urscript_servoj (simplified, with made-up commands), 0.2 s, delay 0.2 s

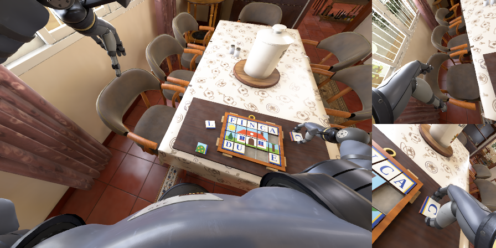R joints -33 42 47 90 58 -57 -13, 308 -661 53, -1 0 -100, 93 -37 -1, 51, tips 15 13 124, 24 79 126, 6 79 126, -10 41 57, -21 41 52. L joints 97 38 -69 109 68 -98 64, 539 130 420, 0 0 -100, -100 0 0, 96, tips 15 12 123, 21 -106 124, 4 -106 125, -13 -107 122, -28 -104 102. Torso joints 716. Base. Camera 118 -13 653, 53 -10 -84, -18 -98 0
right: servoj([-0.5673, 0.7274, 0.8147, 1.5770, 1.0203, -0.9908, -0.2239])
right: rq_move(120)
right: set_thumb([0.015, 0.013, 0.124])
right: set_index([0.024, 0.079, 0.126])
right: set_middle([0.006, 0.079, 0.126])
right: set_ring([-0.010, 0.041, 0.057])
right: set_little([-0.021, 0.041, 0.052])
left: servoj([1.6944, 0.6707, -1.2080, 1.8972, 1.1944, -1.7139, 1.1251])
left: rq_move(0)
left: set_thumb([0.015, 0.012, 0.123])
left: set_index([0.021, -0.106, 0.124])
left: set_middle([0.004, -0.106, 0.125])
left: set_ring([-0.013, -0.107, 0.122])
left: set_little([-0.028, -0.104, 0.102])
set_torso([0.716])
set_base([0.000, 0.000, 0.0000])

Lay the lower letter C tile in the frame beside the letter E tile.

right: servoj([-0.6688, 0.7251, 0.8447, 1.6843, 1.2063, -1.0590, -0.4754])
right: rq_move(159)
right: set_thumb([0.016, 0.024, 0.123])
right: set_index([0.023, 0.075, 0.126])
right: set_middle([0.006, 0.073, 0.124])
right: set_ring([-0.010, 0.042, 0.057])
right: set_little([-0.021, 0.042, 0.051])
set_base([0.000, 0.000, -0.0001])
